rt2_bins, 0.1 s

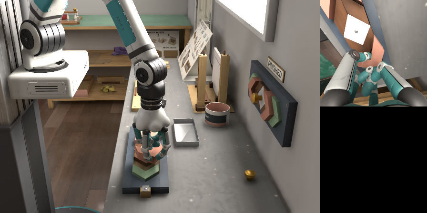R 422 -266 74, 0 0 -100, 28 -96 0, 32, tips 0 -22 147, -21 7 87, 14 21 148, -14 20 147, 15 5 113. Base. Camera 437 -1163 622, 1 91 -41, 100 -1 0

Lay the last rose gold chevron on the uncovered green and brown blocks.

0 125 126 124 128 127 114 228 128 128 128 128 128 128 128 128 128 128 128 128 128 128 128 128 128 128
